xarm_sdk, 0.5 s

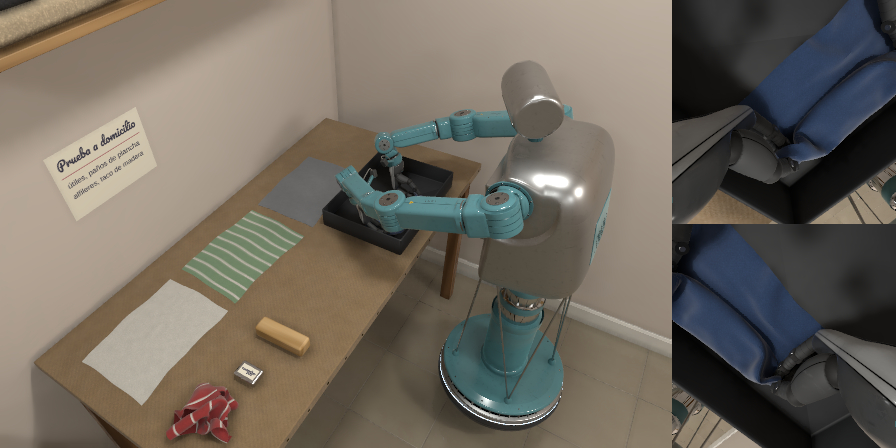R 451 -101 840, -94 0 -34, 34 0 -94, 0, tips 16 42 123, 21 56 125, 5 52 122. L 452 108 839, -94 0 -34, -34 0 94, 0, tips 16 -39 124, 21 -55 125, 4 -52 124. Base. Camera -125 1207 2006, 43 -60 -68, -84 -54 -6
right.set_servo_cartesian([450.7, -100.8, 840.1, -109.9, 0.0, 90.1])
right.set_gripper_position(0)
right.move_thumb(15.7, 42.0, 123.1)
right.move_index(21.2, 56.2, 124.9)
right.move_middle(4.7, 51.9, 122.3)
left.set_servo_cartesian([452.4, 107.8, 839.1, 110.1, 0.0, -89.9])
left.set_gripper_position(0)
left.move_thumb(16.0, -39.1, 124.0)
left.move_index(21.5, -55.4, 124.9)
left.move_middle(4.5, -52.5, 124.0)
base.move(0.0, 0.0, 0.0)

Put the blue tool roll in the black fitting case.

right.set_servo_cartesian([458.7, -101.2, 836.9, -109.9, 0.0, 90.1])
right.move_thumb(15.4, 48.3, 121.7)
right.move_index(20.7, 50.3, 123.4)
right.move_middle(4.3, 53.1, 124.3)
left.set_servo_cartesian([459.2, 108.5, 837.1, 109.8, 0.0, -90.0])
left.move_thumb(15.9, -46.8, 122.1)
left.move_index(20.4, -50.9, 124.0)
left.move_middle(4.5, -53.3, 124.0)
